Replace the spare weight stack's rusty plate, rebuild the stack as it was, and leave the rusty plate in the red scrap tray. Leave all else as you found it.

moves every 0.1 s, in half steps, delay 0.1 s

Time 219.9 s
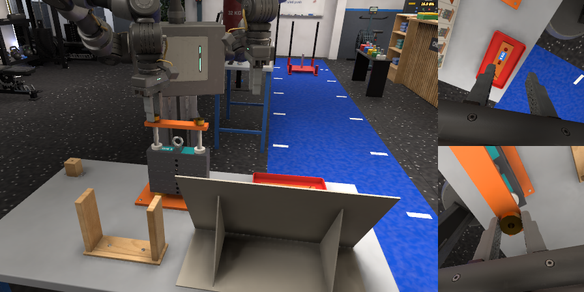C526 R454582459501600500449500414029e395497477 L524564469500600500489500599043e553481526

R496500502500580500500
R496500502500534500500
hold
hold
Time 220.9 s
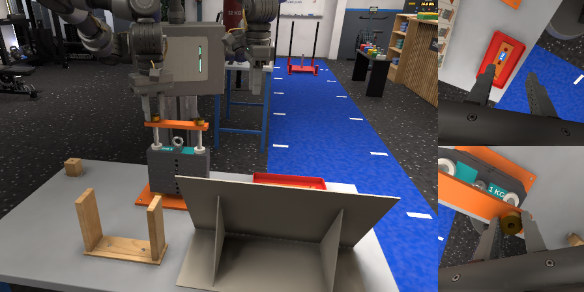C526 R454582459500600500415500447029e395499476 L524564469500600500489500599043e553481526

R496500502500398500508
R496500502500372500500e504476517
R496500502500368502500
R496500502500366502500
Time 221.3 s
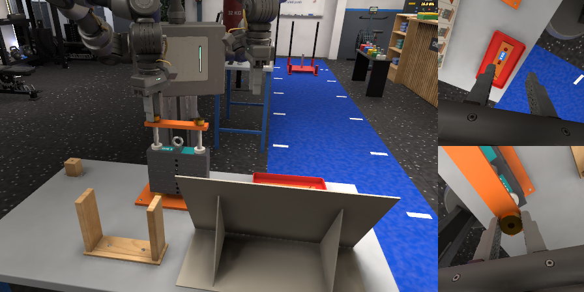C526 R454582460501600500475500403029e395495478 L525564469500600500489500599043e553481526

R496502502500368502500e508478515
R498500502500368500500
R500500500500368500500
R502500500500370500500e510478517
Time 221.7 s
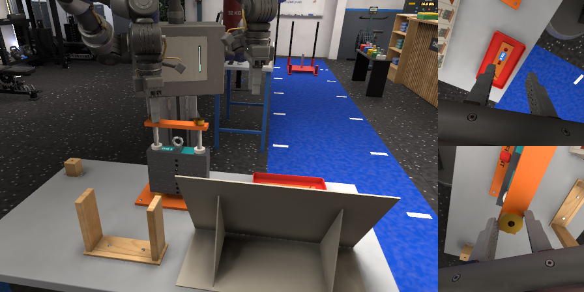C526 R453582460500600500561500421037e397491481 L524564469500600500489500599043e553481526

R500500500500370500500
R500498500500372500500
R500500500500370500500
R500500500498370500500
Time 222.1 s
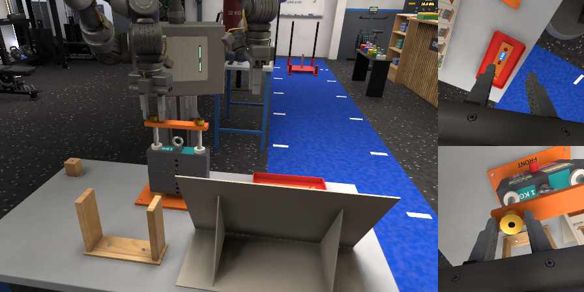C526 R453582460500600501600500499037e399487484 L524564469500600500489500599043e553481526

R498500502500372500500e502496504
R500498502500370500500
R500498500500370500500e496504498
R500498500500368500500
